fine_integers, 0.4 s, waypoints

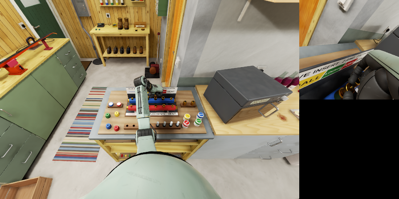R 737 34 1001, 4 -5 -100, 58 -81 6, 7, tips 22 37 128, 24 73 130, 8 54 76, -13 51 68. Base. Head 7 49. Camera 107 10 1681, 65 8 -75, 12 -99 0
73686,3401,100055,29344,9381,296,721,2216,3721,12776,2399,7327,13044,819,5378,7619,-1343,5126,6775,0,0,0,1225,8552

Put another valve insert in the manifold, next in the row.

73686,3401,98855,29318,9405,291,0,2523,5835,11758,2835,5217,11835,820,5379,7650,-1343,5114,6744,0,0,9,1208,8554
